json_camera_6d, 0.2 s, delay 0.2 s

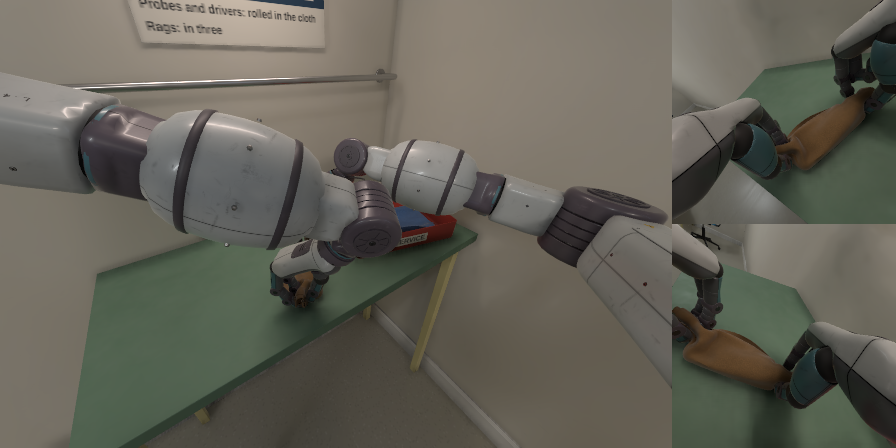R -71 52 667, 0 88 47, -100 1 -2, 4, tips 22 42 152, 24 77 154, 9 56 78. L -65 145 516, 1 78 62, 99 7 -11, 4, tips 21 -46 153, 29 -71 155, 6 -71 154. Base. Head -17 33. Camera 438, 0 -84 -54
{"right": {"position": [-0.071, 0.052, 0.667], "rotation": [0.023, 0.472, -0.881, -1.000, 0.009, -0.022], "gripper": 0.004, "thumb": [0.022, 0.042, 0.152], "index": [0.024, 0.077, 0.154], "middle": [0.009, 0.056, 0.078]}, "left": {"position": [-0.065, 0.145, 0.516], "rotation": [0.136, -0.616, 0.776, 0.991, 0.074, -0.114], "gripper": 0.004, "thumb": [0.021, -0.046, 0.153], "index": [0.029, -0.071, 0.155], "middle": [0.006, -0.071, 0.154]}, "base": [0.000, 0.000, 0.000], "head": [-0.297, 0.576]}

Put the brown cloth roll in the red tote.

{"right": {"position": [-0.071, 0.045, 0.662], "rotation": [0.023, 0.474, -0.880, -1.000, 0.008, -0.022], "gripper": 0.000, "thumb": [0.023, 0.049, 0.150], "index": [0.025, 0.068, 0.152], "middle": [0.009, 0.056, 0.078]}, "left": {"position": [-0.065, 0.137, 0.512], "rotation": [0.135, -0.616, 0.776, 0.991, 0.072, -0.115], "gripper": 0.000, "thumb": [0.023, -0.057, 0.150], "index": [0.029, -0.063, 0.152], "middle": [0.006, -0.067, 0.152]}, "base": [0.000, 0.000, 0.000], "head": [-0.297, 0.575]}
